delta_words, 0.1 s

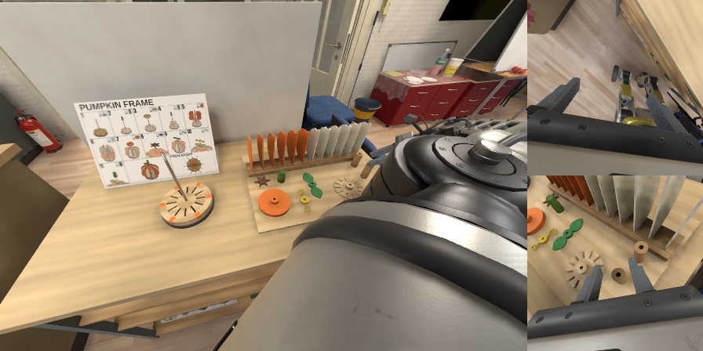R 395 402 489, -63 71 33, 46 0 89, 44. L -345 203 -106, 0 100 0, 67 0 74, 110. Base. Head -48 45. Camera 505, 0 71 71, 100 0 0

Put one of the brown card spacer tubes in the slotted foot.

R right 1 down 15 tipaway 0 B500500500
